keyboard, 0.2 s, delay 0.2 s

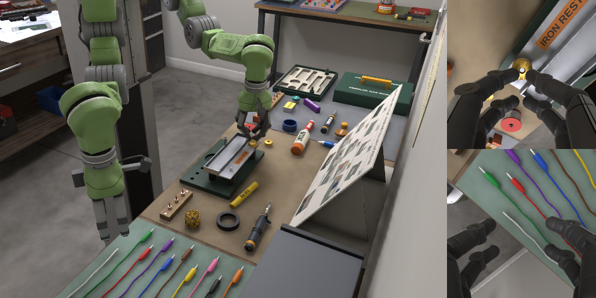R -220 558 572, 0 100 0, 33 0 -94, 56, tips 18 -36 147, 18 36 147, -18 36 147, -18 -36 146. L 88 597 976, -1 100 7, -99 0 -13, 6, tips 17 12 149, 18 -10 148, -18 -10 147, -18 10 147. Base. Camera 1551, 0 56 83, 100 -1 0

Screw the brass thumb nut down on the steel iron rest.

R> x1 L> a5 s4 q22 x1
